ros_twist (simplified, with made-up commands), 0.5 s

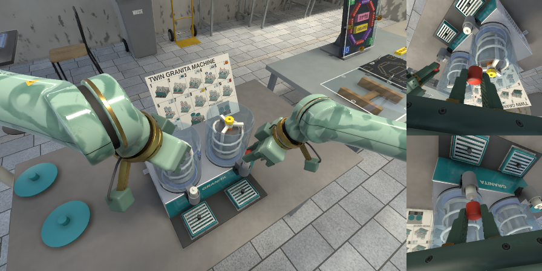R 461 -128 228, 24 42 -88, -87 50 0, 23. L 380 60 338, 42 -23 -88, 48 87 1, 23. Base. Head 0 49. Camera 153 0 656, 66 0 -75, 0 -100 0

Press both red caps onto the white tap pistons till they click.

right_twist: {linear: {x: 0.000, y: 0.000, z: 0.000}, angular: {x: 0.00, y: 0.00, z: 0.00}}
right_gripper: {position: 0.000}
left_twist: {linear: {x: -0.010, y: -0.059, z: -0.153}, angular: {x: -0.01, y: 0.00, z: -0.02}}
left_gripper: {position: 0.014}
cmd_vel: {linear: {x: 0.000, y: 0.000}, angular: {z: 0.000}}
head: {pan: 0.00, tilt: 0.00}
